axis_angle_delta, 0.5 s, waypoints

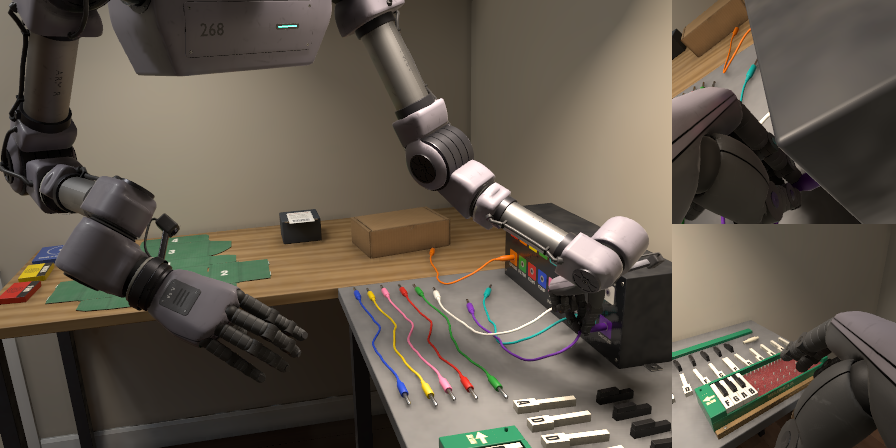R 255 -134 252, 10 65 -75, 97 9 21, 96, tips 15 -12 123, 26 105 124, 5 106 125, -16 106 122, -40 102 103. L 327 486 69, 2 7 -100, 92 -40 -1, 0, tips 13 -38 124, 21 -52 126, 5 -48 124, -12 -43 56, -28 -40 51. Base. Camera 850 -471 596, -76 58 -29, 62 78 -6

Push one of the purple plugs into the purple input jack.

right position: 0.2 0.3 0.0; rotation: 0.56 -0.81 -0.17 0.7; thumb: 0.0 0.0 0.0; index: 0.0 0.0 0.0; middle: 0.0 0.0 0.0; ring: 0.0 0.0 0.0
left position: -0.1 -0.1 0.0; rotation: 0.80 -0.59 -0.10 1.1; gripper: 2.0; thumb: 0.2 1.0 0.1; index: 0.1 -1.4 0.0; middle: 0.0 -1.8 0.1; ring: 0.0 0.2 0.7; little: 0.1 0.2 0.7
base: 0.0 0.0 0.0
